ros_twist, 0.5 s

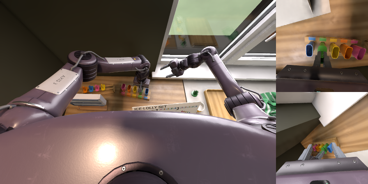R 548 -200 223, 15 61 -78, -52 -62 -59, 65. L 463 -26 130, -1 0 -100, 23 97 0, 7. Base. Head 0 66. Camera 117 -2 848, 40 0 -92, 0 -100 0

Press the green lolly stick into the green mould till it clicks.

right_twist: {linear: {x: 0.000, y: 0.000, z: 0.000}, angular: {x: 0.00, y: 0.00, z: 0.00}}
right_gripper: {position: 0.065}
left_twist: {linear: {x: 0.001, y: -0.001, z: -0.024}, angular: {x: 0.00, y: 0.00, z: 0.00}}
left_gripper: {position: 0.000}
cmd_vel: {linear: {x: 0.000, y: 0.000}, angular: {z: 0.000}}
head: {pan: 0.00, tilt: 0.00}
